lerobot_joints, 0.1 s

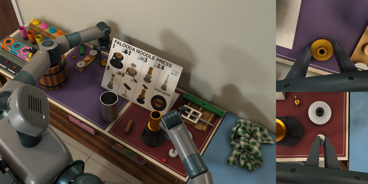R joints 68 49 -64 122 -113 98 63, 584 -248 916, 29 1 -96, 5 -100 1, 11. L joints 76 36 -80 45 -99 83 -133, 766 445 795, 0 -1 -100, -63 78 -1, 58. Torso joints 666. Base. Camera -99 -612 2198, 46 42 -78, 69 -72 2
{"right_j1.pos": 68.5, "right_j2.pos": 49.1, "right_j3.pos": -64.4, "right_j4.pos": 122.4, "right_j5.pos": -113.3, "right_j6.pos": 97.7, "right_j7.pos": 63.3, "right_grip.pos": 9, "left_j1.pos": 76.2, "left_j2.pos": 36.0, "left_j3.pos": -79.9, "left_j4.pos": 45.3, "left_j5.pos": -98.9, "left_j6.pos": 83.3, "left_j7.pos": -132.5, "left_grip.pos": 45, "t1.pos": 666.0, "forward.pos": 0.0, "left.pos": 0.0, "turn_left.pos": 0.0}

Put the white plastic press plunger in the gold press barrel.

{"right_j1.pos": 69.2, "right_j2.pos": 49.0, "right_j3.pos": -64.1, "right_j4.pos": 122.4, "right_j5.pos": -112.5, "right_j6.pos": 98.4, "right_j7.pos": 63.5, "right_grip.pos": 0, "left_j1.pos": 76.8, "left_j2.pos": 36.3, "left_j3.pos": -79.9, "left_j4.pos": 45.9, "left_j5.pos": -98.8, "left_j6.pos": 83.9, "left_j7.pos": -132.2, "left_grip.pos": 37, "t1.pos": 666.1, "forward.pos": 0.0, "left.pos": -0.1, "turn_left.pos": 0.0}
